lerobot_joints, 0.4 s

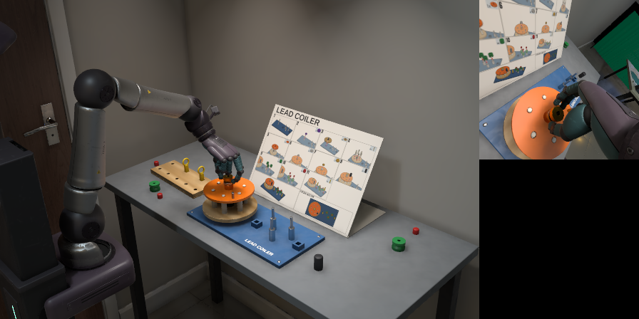R joints 5 15 13 101 -45 65 99, 511 -59 936, -1 0 -100, 31 -95 -1, 32, tips 15 23 125, 24 70 126, 6 70 125, -10 41 59, -22 40 54. Torso joints 544. Base. Camera -463 -1225 1733, 59 68 -44, 74 -68 -5
{"j1.pos": 5.4, "j2.pos": 15.2, "j3.pos": 13.4, "j4.pos": 101.2, "j5.pos": -44.7, "j6.pos": 64.5, "j7.pos": 99.4, "grip.pos": 33, "thumb_x.pos": 15.2, "thumb_y.pos": 22.9, "thumb_z.pos": 124.6, "index_x.pos": 23.8, "index_y.pos": 70.0, "index_z.pos": 125.5, "middle_x.pos": 5.8, "middle_y.pos": 69.8, "middle_z.pos": 124.9, "ring_x.pos": -10.3, "ring_y.pos": 41.3, "ring_z.pos": 59.4, "little_x.pos": -21.7, "little_y.pos": 40.3, "little_z.pos": 54.2, "t1.pos": 543.7, "forward.pos": 0.0, "left.pos": 0.0, "turn_left.pos": 0.0}

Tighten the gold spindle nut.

{"j1.pos": 23.6, "j2.pos": 5.8, "j3.pos": 20.6, "j4.pos": 112.3, "j5.pos": -29.1, "j6.pos": 30.7, "j7.pos": 41.9, "grip.pos": 34, "thumb_x.pos": 15.3, "thumb_y.pos": 22.8, "thumb_z.pos": 124.6, "index_x.pos": 23.8, "index_y.pos": 70.1, "index_z.pos": 125.5, "middle_x.pos": 5.9, "middle_y.pos": 69.9, "middle_z.pos": 124.9, "ring_x.pos": -10.3, "ring_y.pos": 40.7, "ring_z.pos": 64.9, "little_x.pos": -20.9, "little_y.pos": 38.5, "little_z.pos": 58.7, "t1.pos": 543.4, "forward.pos": 0.0, "left.pos": 0.1, "turn_left.pos": 0.0}
